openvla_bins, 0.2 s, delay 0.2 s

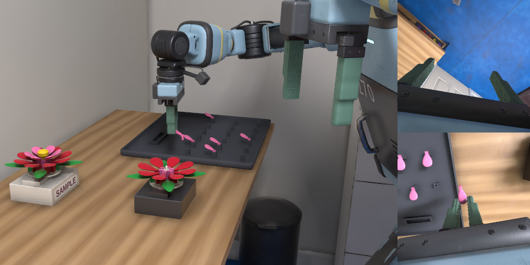R -67 -12 1239, 1 95 30, -14 30 -94, 16. L 136 -38 577, -3 95 30, 27 30 -91, 110. Base. Camera 470, 2 -95 -31

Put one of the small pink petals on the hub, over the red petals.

121 133 89 128 112 125 30 128 128 128 128 128 128 255 128 128 128
